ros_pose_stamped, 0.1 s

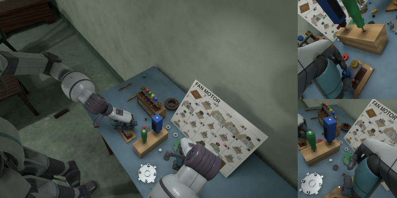R 534 -360 201, -30 7 -95, 77 61 -20, 8, tips 24 38 133, 26 78 136, 9 54 92. L 456 -20 50, 0 1 -100, -90 44 0, 14, tips 24 -33 133, 26 -82 135, 9 -54 90. Base. Camera 286 -554 999, 32 53 -79, 84 -55 -2
right_pose: {position: {x: 0.5343, y: -0.3598, z: 0.2006}, orientation: {x: -0.441, y: -0.884, z: 0.036, w: 0.153}}
right_gripper: {position: 0.0076}
right_thumb: {thumb_x: 0.0240, thumb_y: 0.0382, thumb_z: 0.1330}
right_index: {index_x: 0.0262, index_y: 0.0785, index_z: 0.1356}
right_middle: {middle_x: 0.0089, middle_y: 0.0540, middle_z: 0.0922}
left_pose: {position: {x: 0.4556, y: -0.0196, z: 0.0499}, orientation: {x: -0.527, y: 0.850, z: 0.003, w: 0.004}}
left_gripper: {position: 0.0144}
left_thumb: {thumb_x: 0.0241, thumb_y: -0.0334, thumb_z: 0.1329}
left_index: {index_x: 0.0260, index_y: -0.0821, index_z: 0.1349}
left_middle: {middle_x: 0.0090, middle_y: -0.0542, middle_z: 0.0898}
base: {forward: 0.0000, left: 0.0000, turn_left: 0.000}

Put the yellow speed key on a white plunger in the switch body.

right_pose: {position: {x: 0.5340, y: -0.3596, z: 0.2007}, orientation: {x: -0.441, y: -0.884, z: 0.036, w: 0.153}}
right_thumb: {thumb_x: 0.0240, thumb_y: 0.0376, thumb_z: 0.1330}
right_index: {index_x: 0.0266, index_y: 0.0784, index_z: 0.1356}
right_middle: {middle_x: 0.0089, middle_y: 0.0542, middle_z: 0.0917}
left_pose: {position: {x: 0.4544, y: -0.0156, z: 0.0639}, orientation: {x: -0.527, y: 0.850, z: 0.003, w: 0.004}}
left_thumb: {thumb_x: 0.0242, thumb_y: -0.0334, thumb_z: 0.1329}
left_index: {index_x: 0.0260, index_y: -0.0827, index_z: 0.1349}
left_middle: {middle_x: 0.0080, middle_y: -0.0542, middle_z: 0.0928}
base: {forward: 0.0000, left: -0.0001, turn_left: 0.000}
